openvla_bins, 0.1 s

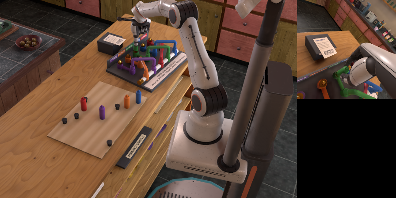R -72 -335 2082, -5 75 66, -3 -66 75, 13, tips 20 42 176, 23 91 178, 9 63 91, -14 60 82, -31 58 74. Base. Camera 1234, 5 -75 -65

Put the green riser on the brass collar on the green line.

128 128 128 128 128 128 23 122 130 128 133 125 128 128 128 128 128 128 130 128 128 128 128 128 128
